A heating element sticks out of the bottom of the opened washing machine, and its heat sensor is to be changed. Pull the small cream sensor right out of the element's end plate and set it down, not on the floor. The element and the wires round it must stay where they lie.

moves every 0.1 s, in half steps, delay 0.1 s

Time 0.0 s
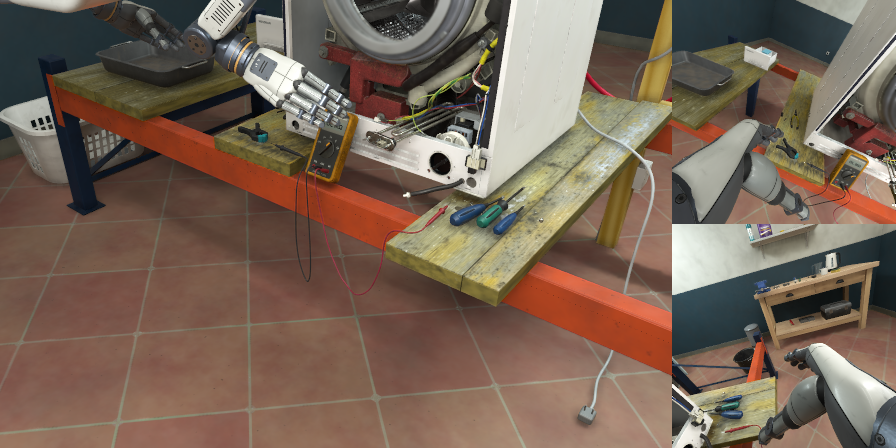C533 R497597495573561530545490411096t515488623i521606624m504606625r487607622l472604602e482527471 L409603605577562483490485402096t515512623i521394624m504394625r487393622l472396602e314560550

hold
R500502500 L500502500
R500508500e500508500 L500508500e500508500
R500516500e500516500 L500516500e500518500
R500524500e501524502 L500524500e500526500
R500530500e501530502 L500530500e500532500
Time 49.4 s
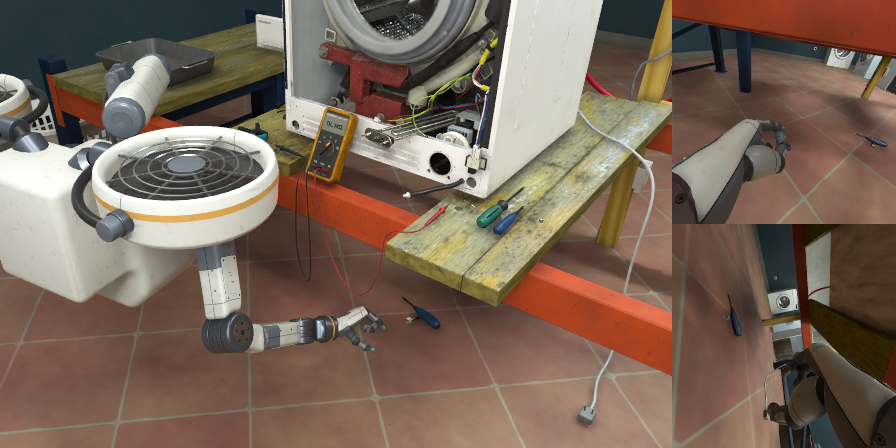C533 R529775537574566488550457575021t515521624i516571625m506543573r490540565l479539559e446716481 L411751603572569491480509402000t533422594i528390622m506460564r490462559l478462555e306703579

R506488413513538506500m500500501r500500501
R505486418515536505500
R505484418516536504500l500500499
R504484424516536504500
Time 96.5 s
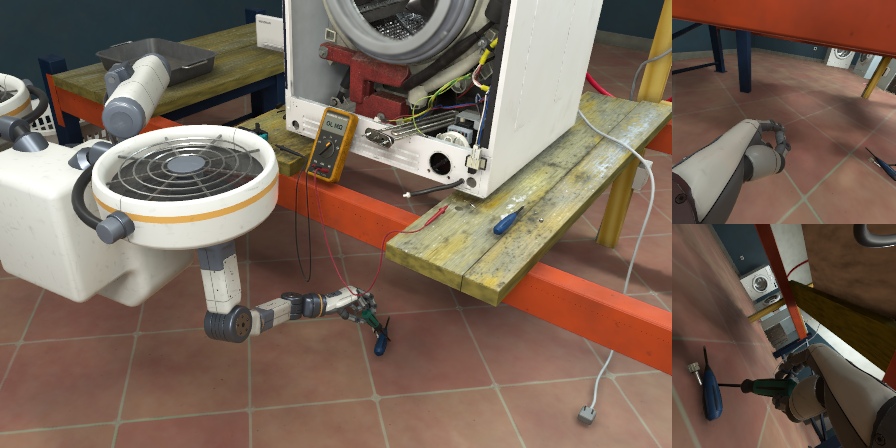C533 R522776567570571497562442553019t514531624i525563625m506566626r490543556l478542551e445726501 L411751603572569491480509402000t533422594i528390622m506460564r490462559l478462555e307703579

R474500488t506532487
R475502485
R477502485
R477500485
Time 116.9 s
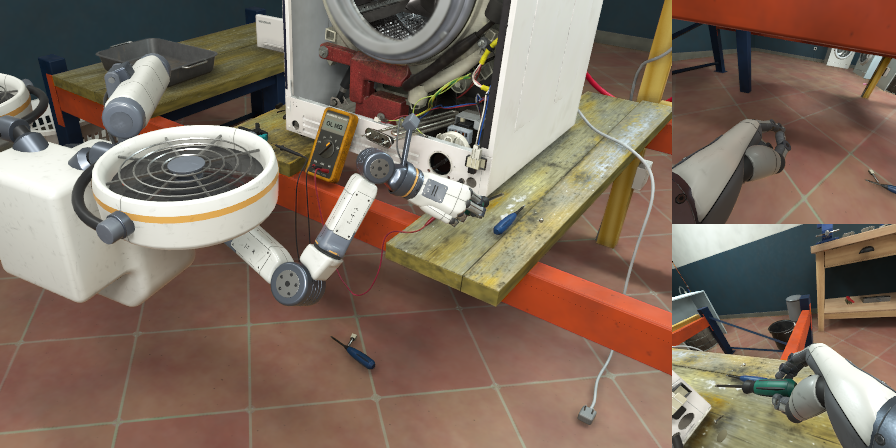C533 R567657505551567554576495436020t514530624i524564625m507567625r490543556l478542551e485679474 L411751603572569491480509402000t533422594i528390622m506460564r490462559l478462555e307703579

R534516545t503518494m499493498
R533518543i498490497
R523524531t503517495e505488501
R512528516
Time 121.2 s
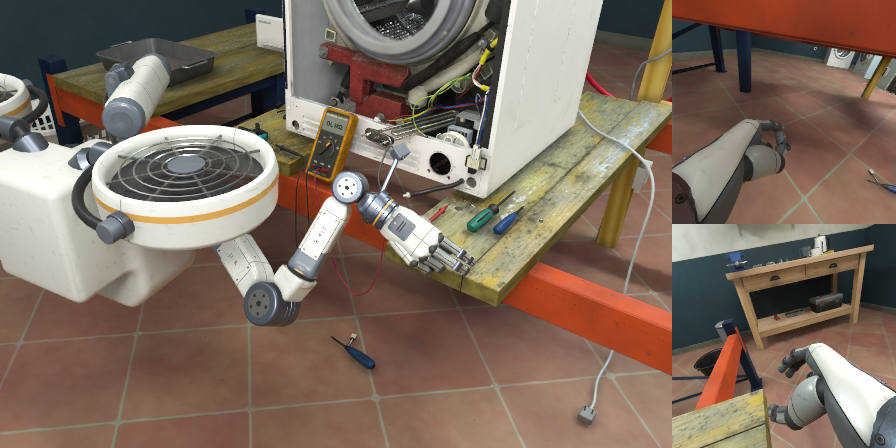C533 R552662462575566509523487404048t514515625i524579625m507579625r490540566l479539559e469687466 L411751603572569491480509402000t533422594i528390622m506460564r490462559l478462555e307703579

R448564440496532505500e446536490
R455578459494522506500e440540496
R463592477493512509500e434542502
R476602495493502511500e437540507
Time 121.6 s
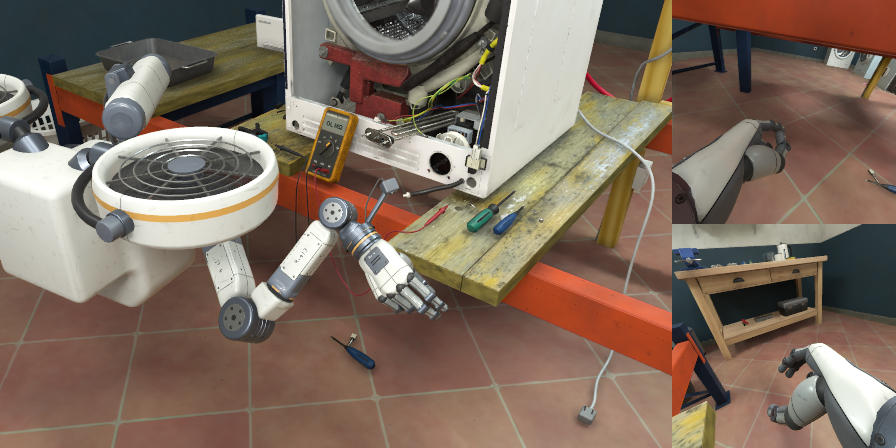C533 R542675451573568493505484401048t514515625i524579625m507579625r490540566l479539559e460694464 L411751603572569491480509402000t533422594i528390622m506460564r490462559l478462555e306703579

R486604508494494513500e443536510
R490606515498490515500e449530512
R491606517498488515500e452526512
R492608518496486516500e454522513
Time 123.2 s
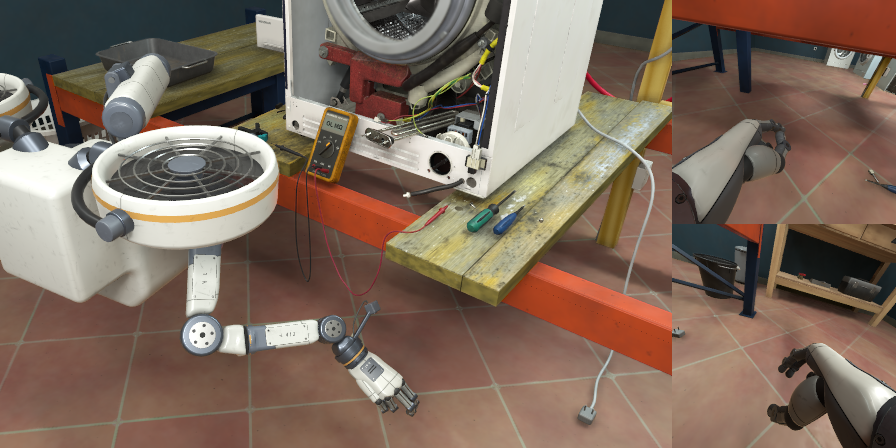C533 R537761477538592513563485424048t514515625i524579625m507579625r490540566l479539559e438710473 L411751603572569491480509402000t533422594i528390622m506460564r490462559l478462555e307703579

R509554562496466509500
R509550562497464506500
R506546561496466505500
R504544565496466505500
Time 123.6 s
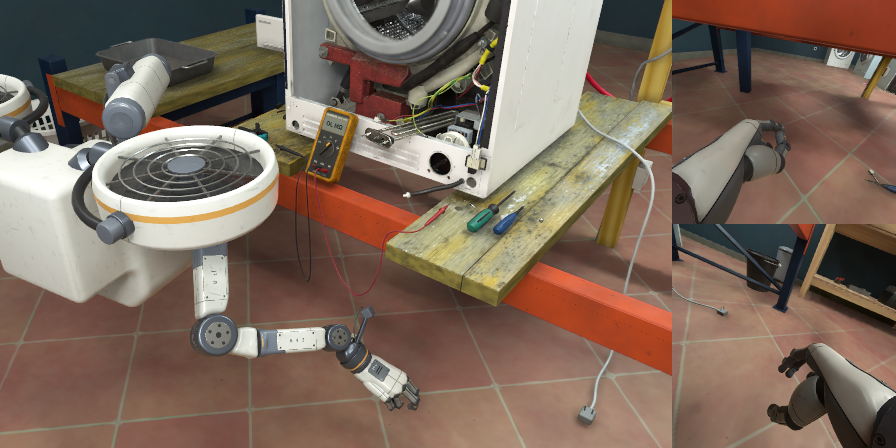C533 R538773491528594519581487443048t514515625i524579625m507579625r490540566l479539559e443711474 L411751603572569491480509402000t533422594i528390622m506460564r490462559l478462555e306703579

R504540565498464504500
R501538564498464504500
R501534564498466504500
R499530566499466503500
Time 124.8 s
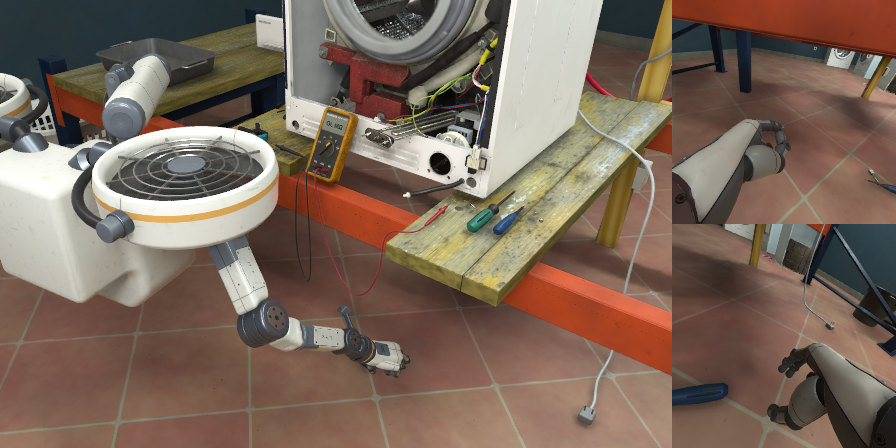C533 R534794536502596529597491521048t514515625i524579625m507579625r490540566l479539559e468710482 L411751603572569491480509402000t533422594i528390622m506460564r490462559l478462555e306703579

R472524570501464506500
R470520567501466506500
R465518563500466507500
R464516561500466507500
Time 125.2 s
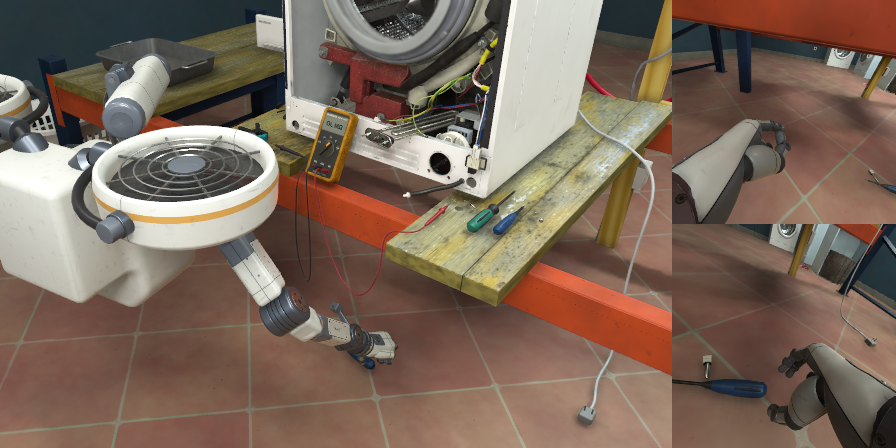C533 R526799553490595529588495548048t514515625i524579625m507579625r490540566l479539559e481707493 L411751603572569491480509402000t533422594i528390622m506460564r490462559l478462555e306703579

R464514554500468507500
R471510541500474507500
R479506527499480505500
R488504514
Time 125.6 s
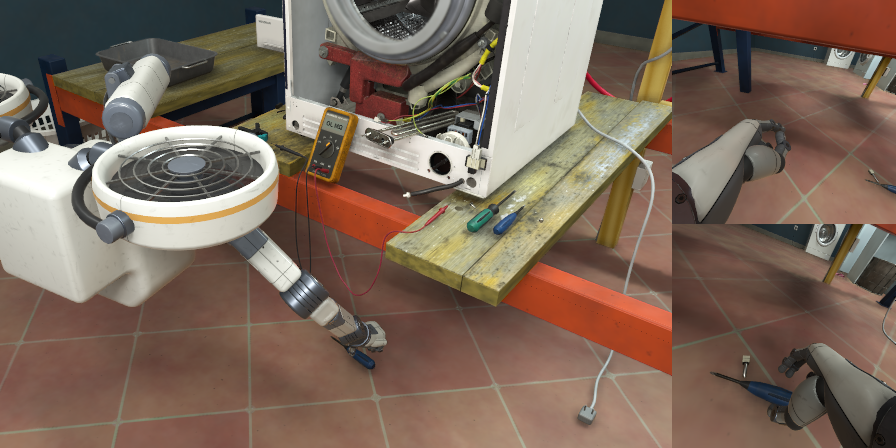C533 R520802563480595525576499565048t514515625i524579625m507579625r490540566l479539559e488704502 L411751603572569491480509402000t533422594i528390622m506460564r490462559l478462555e306703579

R493502504498496501500
hold
hold
R502512499t501503500m500499500
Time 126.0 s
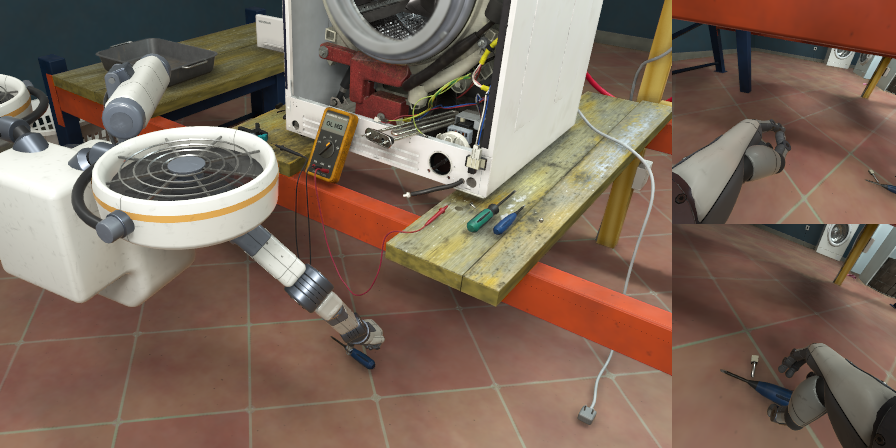C533 R519802564478595524573500568048t514515625i524579625m507579625r490540566l479539559e489703503 L411751603572569491480509402000t533422594i528390622m506460564r490462559l478462555e306703579

R505522497t501502500i500498500m500498500
R506528499
R505530497
R503528498
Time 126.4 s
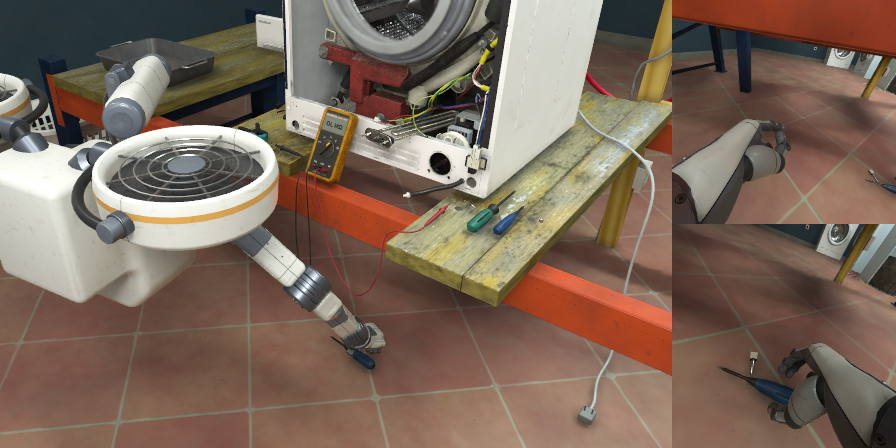C533 R520806563478595524573500568045t515517625i524577625m507577625r490540566l479539559e488706506 L411751603572569491480509402000t533422594i528390622m506460564r490462559l478462555e306703579

R502522499
R500518500
R499516498
R500510500
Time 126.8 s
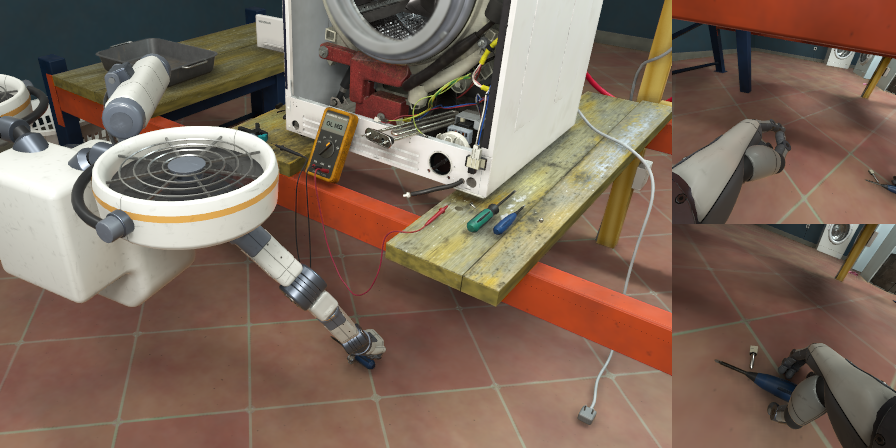C533 R520811563478595524573500568044t515517625i524577625m507577625r490540566l479539559e484711514 L411751603572569491480509402000t533422594i528390622m506460564r490462559l478462555e306703579

hold
hold
hold
Rt500505500i500496500m500495500
hold
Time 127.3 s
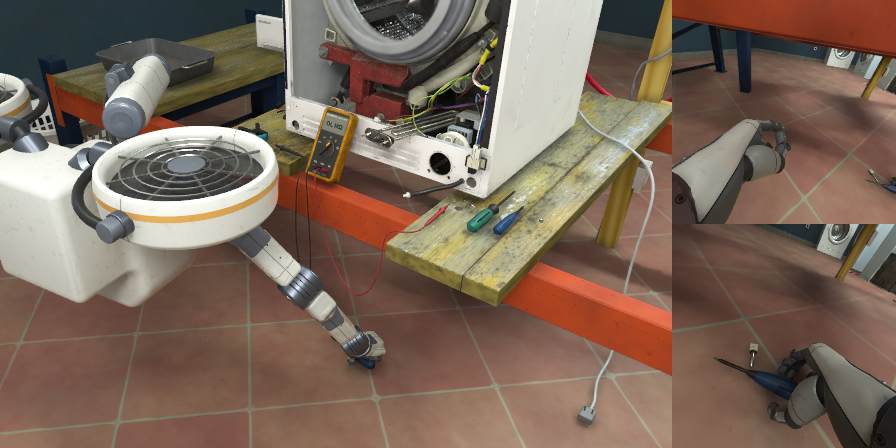C533 R520812563478595524573500568044t515517625i524577625m507577625r490540566l479539559e484711514 L411751603572569491480509402000t533422594i528390622m506460564r490462559l478462555e306703579

Ri500496500
Rt500504500i500496500m500495500
Rt500504500i500496500m500495500
Rt500504500i500496500m500495500
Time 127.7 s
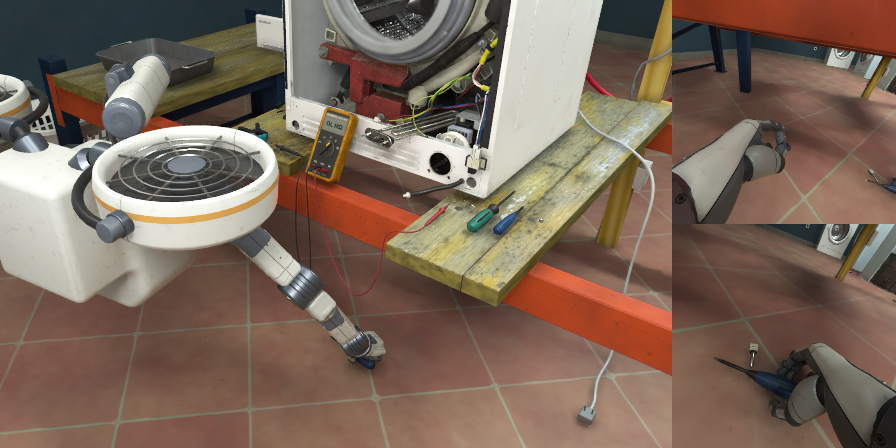C533 R520812563478595524573500568035t515522625i524572625m507572625r490540566l479539559e484711514 L411751603572569491480509402000t533422594i528390622m506460564r490462559l478462555e306703579

Rt500505500i500496500m499495500
Rt499500500i500501500m499495500
Rm500494500
Rt500505499i499498500m500498499
Rt501514497i499494499m500495498r500500498l500500498
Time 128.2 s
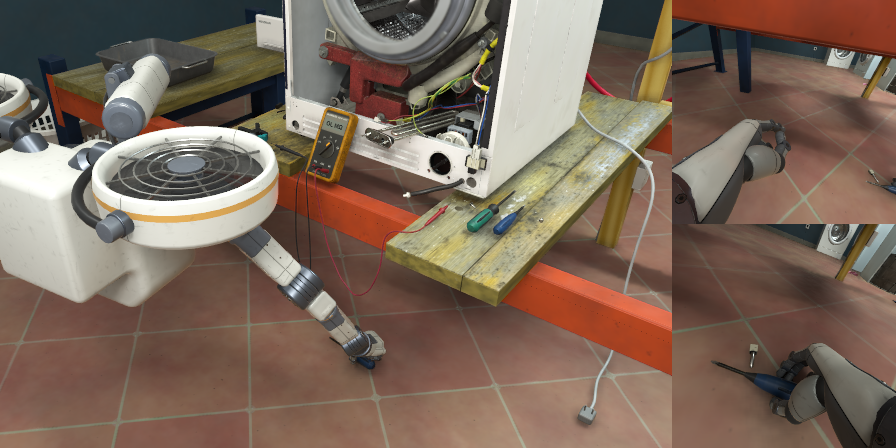C533 R520812564478595524573499568030t515524625i524570625m507568626r490540566l479539559e484711514 L411751603572569491480509402000t533422594i528390622m506460564r490462559l478462555e306703579

Rt502521494i499490498m499492496r500500497
Rt502521494i499489498m499489496r500500497l501500497
Ri499489497r500500497
Rr500500497l501500498
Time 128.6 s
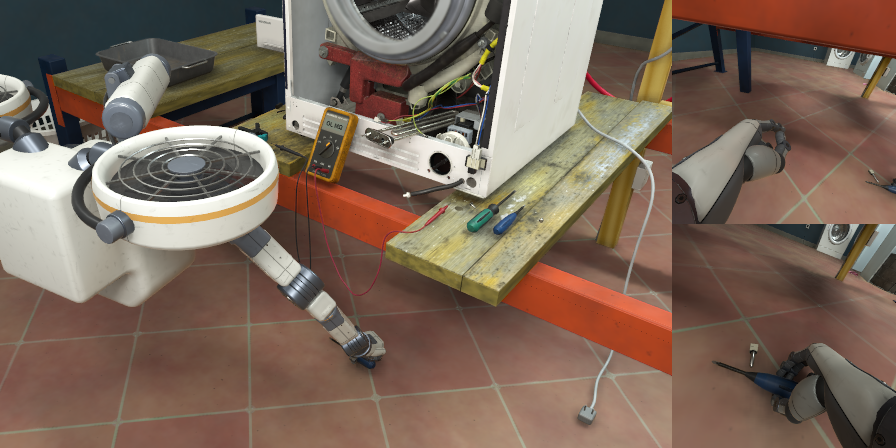C533 R520812563478595524573500568025t515529624i524569625m506568625r490540563l479539557e484711514 L411751603572569491480509402000t533422594i528390622m506460564r490462559l478462555e306703579

Rr500500497l500500498
Rr500500497l500500498
hold
Rr500501498l500501498
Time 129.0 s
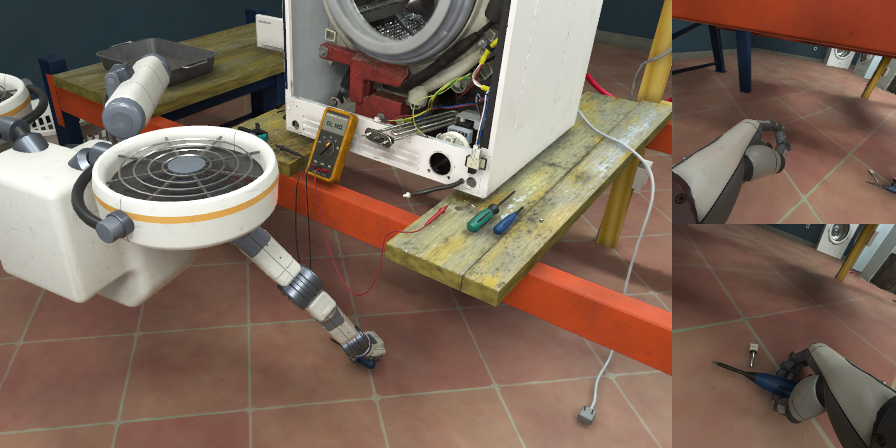C533 R520812563478595524573500568024t515529624i524569625m506568625r490540559l479539554e484711514 L411751603572569491480509402000t533422594i528390622m506460564r490462559l478462555e306703579

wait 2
R500492500r500501498l500501498
R500482500
R498468501t501512497i499492499m500493498r499501499
R495460499r499502499l500501499
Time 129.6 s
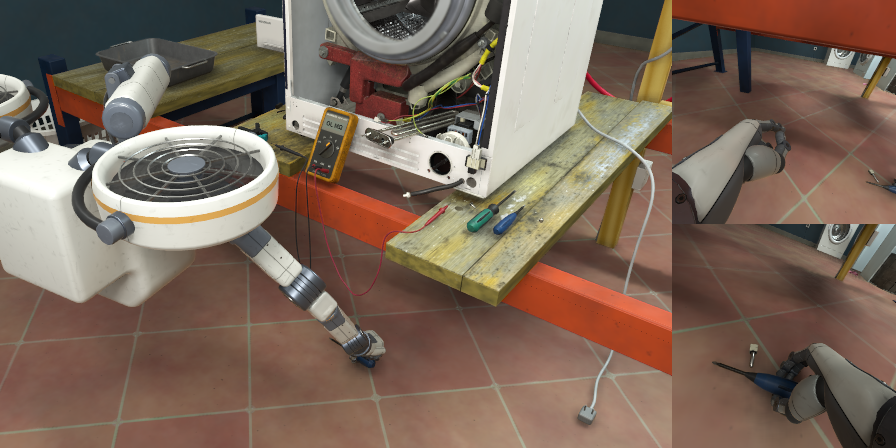C533 R520810563478595524573500568024t515529624i524569625m506567625r490541556l478541551e485710512 L411751603572569491480509402000t533422594i528390622m506460564r490462559l478462555e306703579

R494458497t501514496i499491498m500492497
R494464497t502516495i499490497m499491496
R495478499t502518495i499489497m499490496
Rt502519494
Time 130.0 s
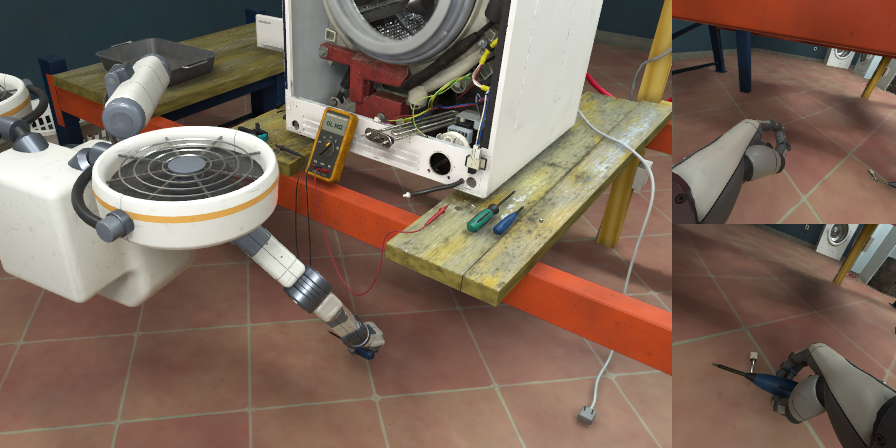C533 R518802562478595524573500568025t515528624i524568625m506567625r490543556l478542550e489703501 L411751603572569491480509402000t533422594i528390622m506460564r490462559l478462555e306703579

hold
hold
R508498490502506499500
R517496478501516497500
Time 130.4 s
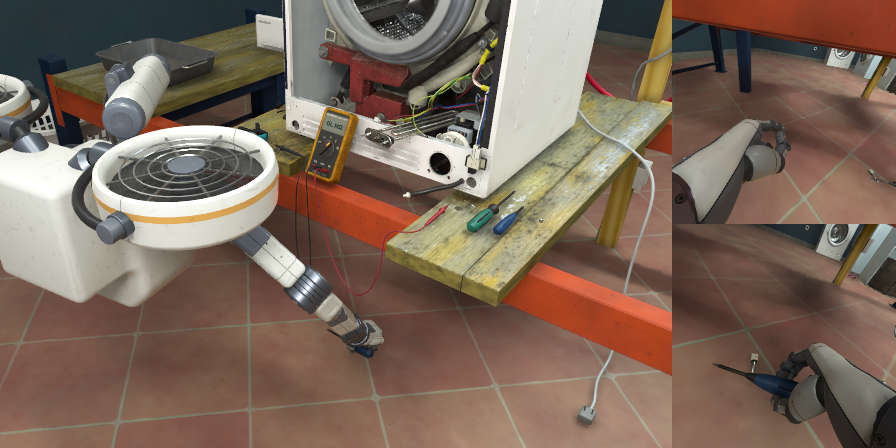C533 R518801562478595524573500568024t515528624i524568625m506567625r490543556l478542550e489703501 L411751603572569491480509402000t533422594i528390622m506460564r490462559l478462555e306703579

R526494461501524495500
R530490449502530492500
R534486440500534493500
R537480436500536493500
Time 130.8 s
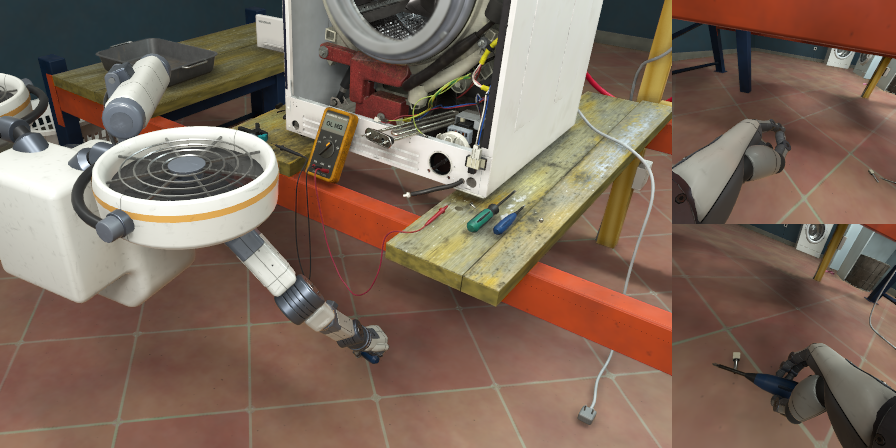C533 R524800553487595528585496552024t515528624i524568625m506567625r490543556l478542550e480706490 L411751603572569491480509402000t533422594i528390622m506460564r490462559l478462555e306703579

R536476435500536493500
R533476434499536494500
R530476433499536494500e450512471
R526474431500538496500e451510476
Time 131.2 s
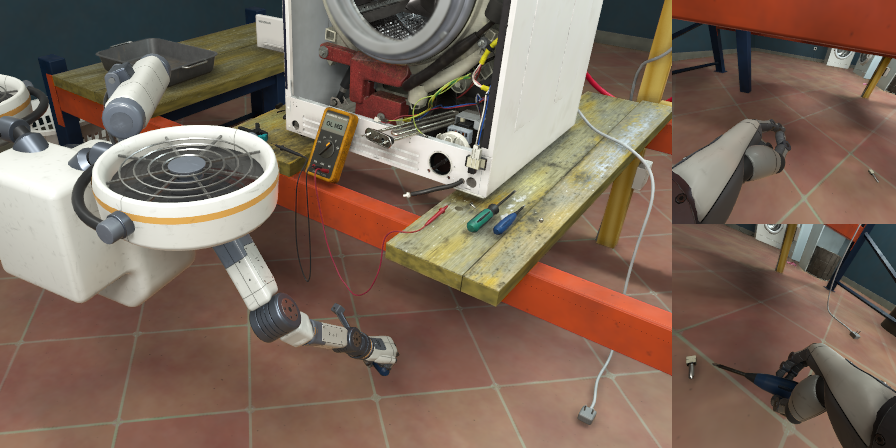C533 R531796541498596529595493531024t515528624i524568625m506567625r490543556l478542550e471709484 L411751603572569491480509402000t533422594i528390622m506460564r490462559l478462555e306703579

R522474431500536496500e452510482
R519474430499536498500e454508485
R515474431499536498500e458508488
R512474430499536498500e459508489
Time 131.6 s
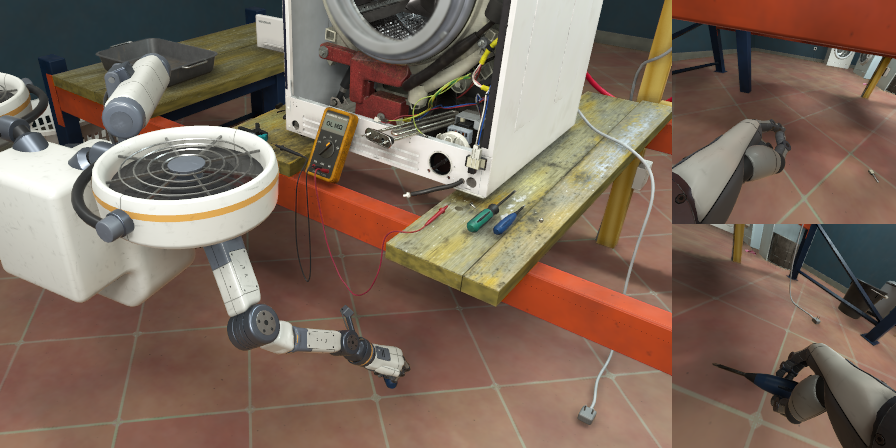C533 R536790526508596528599491504024t515528624i524568625m506567625r490543556l478542550e461710479 L411751603572569491480509402000t533422594i528390622m506460564r490462559l478462555e307703579

R509474432499536498500e463508492
R505472434502536499500
R503468435503538498500
R502466436502536496500t502518495i498489497
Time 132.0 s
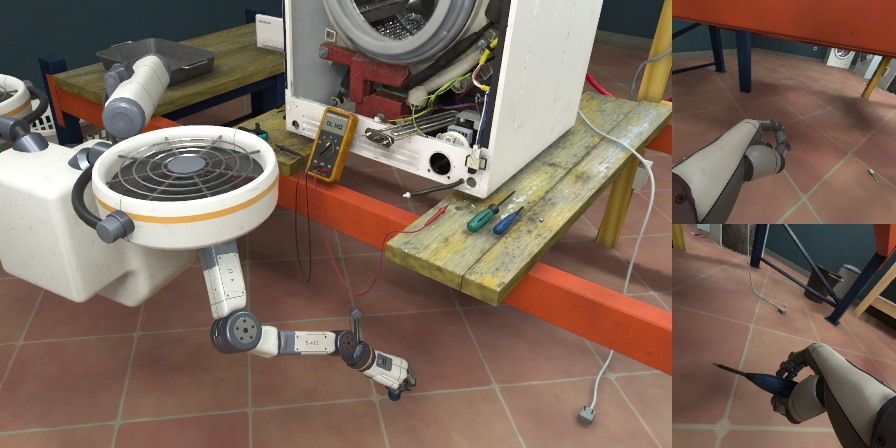C533 R538784511516596524597490476024t515528624i524568625m506567625r490543556l478542550e452712477 L411751603572569491480509402000t533422594i528390622m506460564r490462559l478462555e306703579

R501462439502536496500
R501458439502536496500
R499454440504534495500
R497452439505534492500e475498496
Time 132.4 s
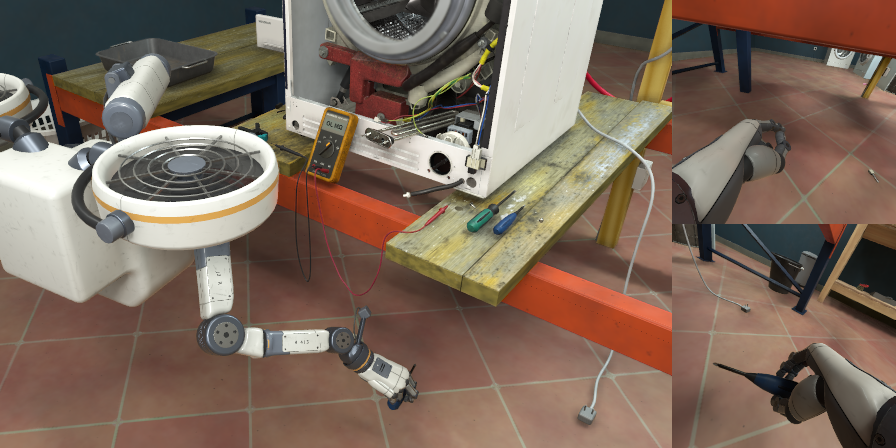C533 R539776497525595521586488450024t515528624i523568625m506567625r490543556l478542550e445713477 L411751603572569491480509402000t533422594i528390622m506460564r490462559l478462555e306703579

R495448440504534491500
R494442439504536491500
R495438440504534491500
R493434441504534491500
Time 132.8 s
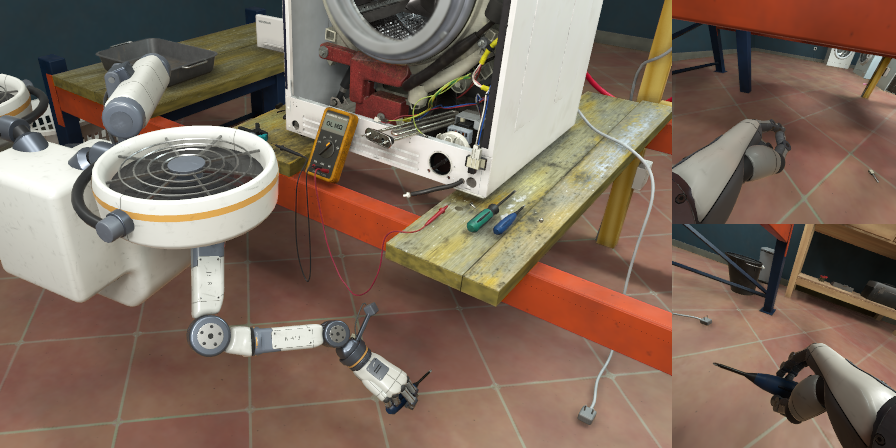C533 R539765483535592516569485429024t515528624i523568625m506567625r490543556l478542550e439713477 L411751603572569491480509402000t533422594i528390622m506460564r490462559l478462555e307703579

R491430442503534489500e489498497
R494422443502534487500e494498497
R496412446501532486500e500496496
R499406452501528483500e508494493
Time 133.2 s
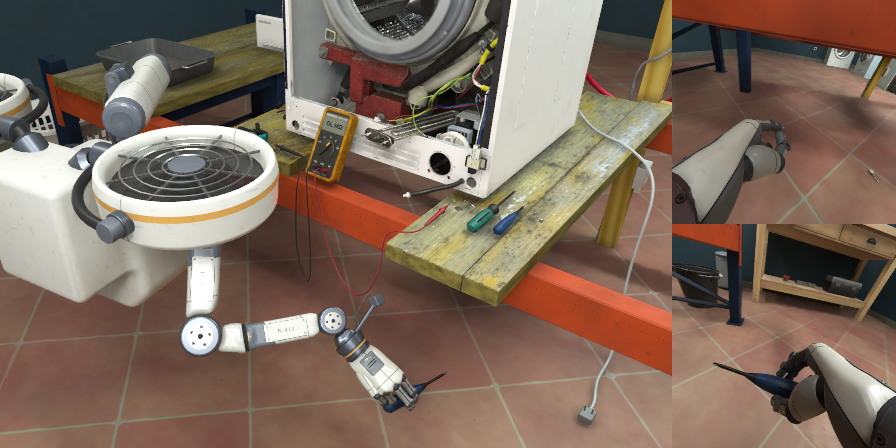C533 R538749470546588507547482414024t515528624i523568625m506567625r490543556l478542550e436713476 L411751603572569491480509402000t533422594i528390622m506460564r490462559l478462555e307703579

R507398456501524483500e515492491
R513396462499520482500e526492489
R518396468498516480500e532490488
R520398472498514480500e537486488
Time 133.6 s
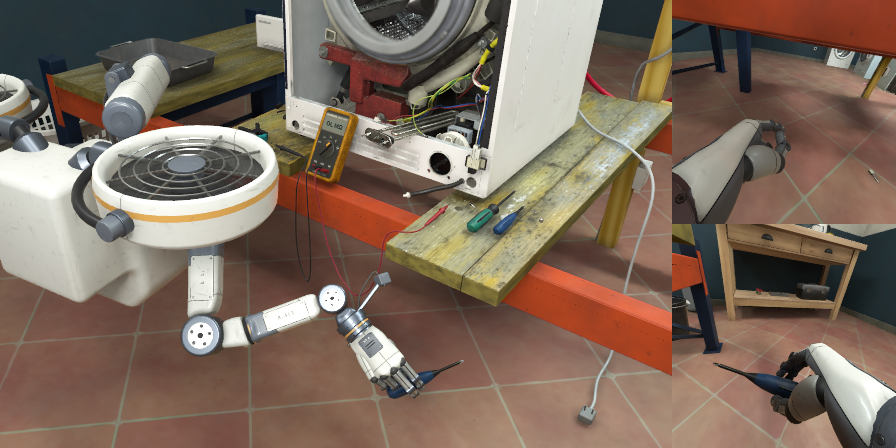C533 R540724459559581497526477406024t515528624i523568625m506567625r490543556l478542550e441710474 L411751603572569491480509402000t533422594i528390622m506460564r490462559l478462555e306703579

R523398472498512480500e541482487
R524398474496510481500e544480488
R524396474496508481500e546476487
R522396475496508481500e547474489
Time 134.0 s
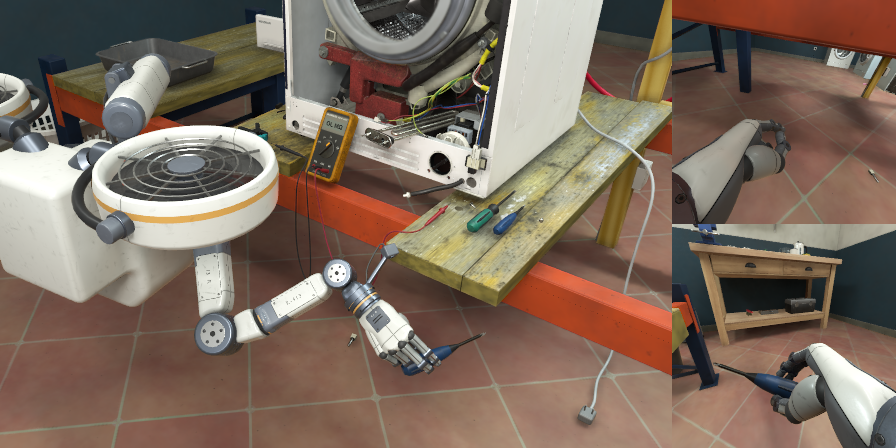C533 R546701452569571490514472405024t515528624i523568625m506567625r490543556l478542550e450706471 L411751603572569491480509402000t533422594i528390622m506460564r490462559l478462555e307703579

R523394477496508481500e551470488
R523396480498508485500e554464489
R521394485502504487500e558456491
R522396498507500491500e562452496
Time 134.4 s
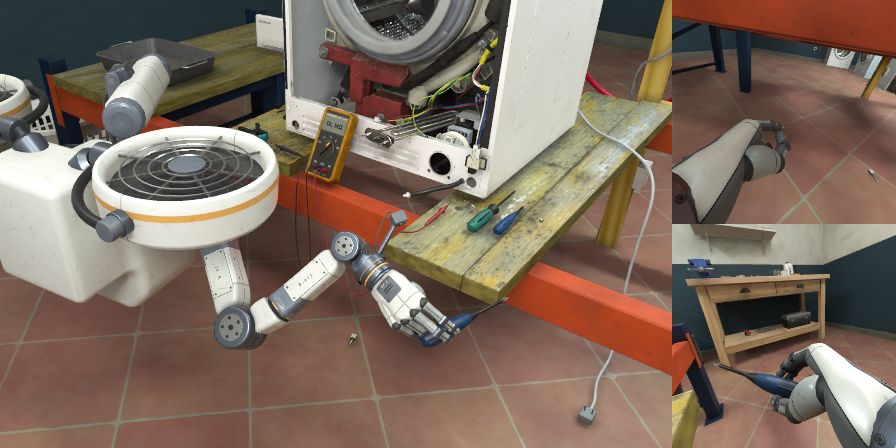C533 R551678447577562484505470405024t515528624i523568625m506567625r490543556l478542550e462698468 L411751603572569491480509402000t533422594i528390622m506460564r490462559l478462555e306703579

R533406525511490496500e569448503
R542422552517480501500e572446511
R545442571517472506500e563450516
R541456580516468507500t501518495i499488496m500491497e553458520
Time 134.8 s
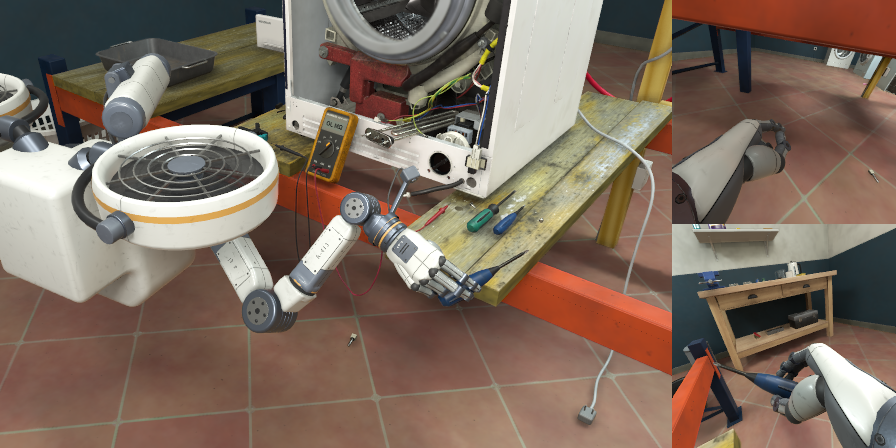C533 R558661452579562495512478403024t515528624i523568625m506567625r490543556l478542550e474689469 L411751603572569491480509402000t533422594i528390622m506460564r490462559l478462555e307703579

R537470585513468511500e544464520
R530482589508468514500e539464519
R518494594503468517500e531468517
R510504599500468519500
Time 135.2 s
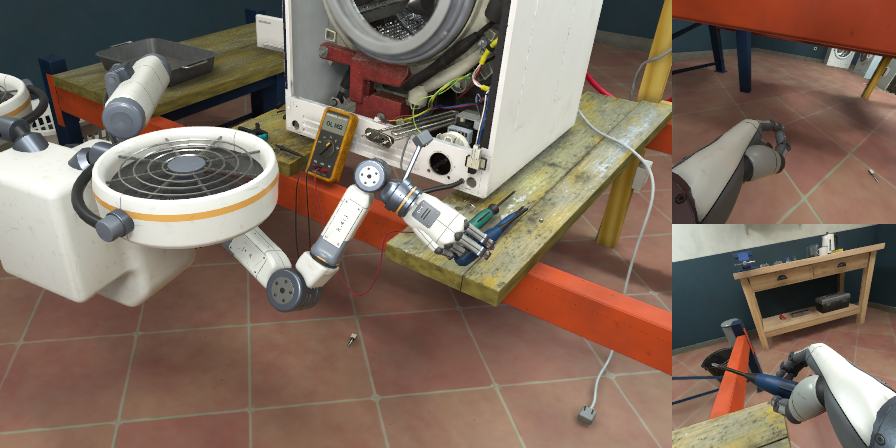C533 R565654471572567520536489407024t514528624i524568625m506567625r490543556l478542550e484680473 L411751603572569491480509402000t533422594i528390622m506460564r490462559l478462555e306703579

R498512603498472520500
R488516605496474521500
R479520606493476520500
R476522600493478520500
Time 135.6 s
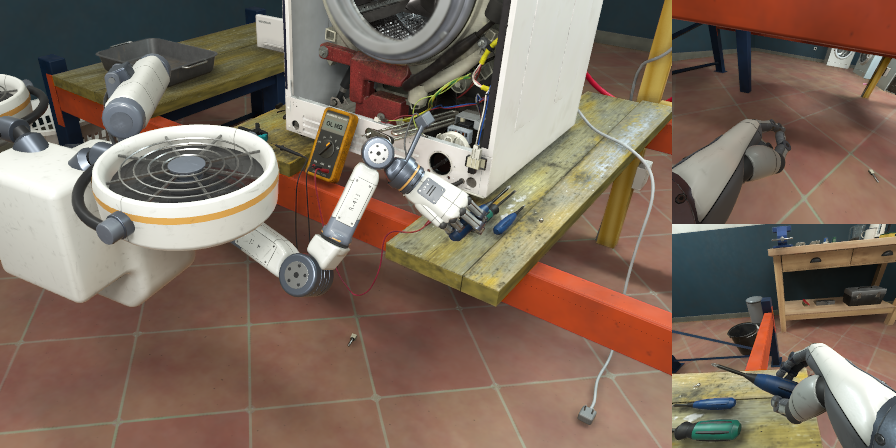C533 R564657497553578533558496419024t514528624i524568625m506567625r490543556l478542550e490674478 L411751603572569491480509402000t533422594i528390622m506460564r490462559l478462555e306703579

R477520579496482516500
R483514557496486514500
R491508531498492508500
hold
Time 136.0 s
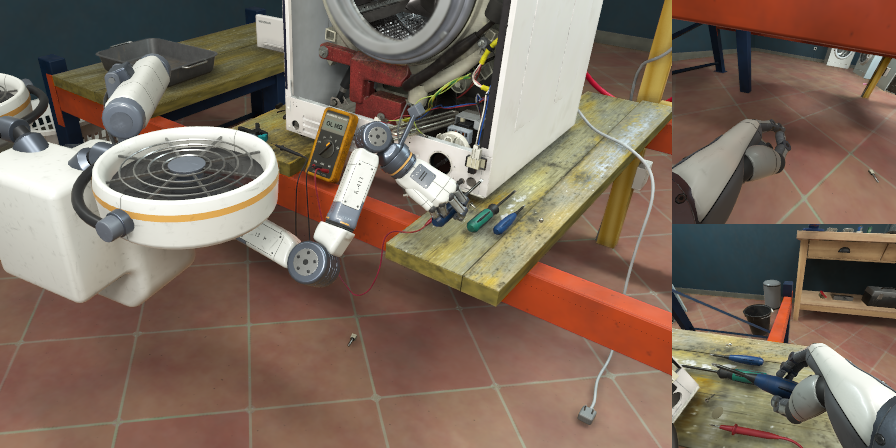C533 R560661512541584536567499426024t514528624i524567625m506567625r490543556l478542550e493671480 L411751603572569491480509402000t533422594i528390622m506460564r490462559l478462555e306703579

hold
hold
hold
R509504511498500504500
R518512522494500506500
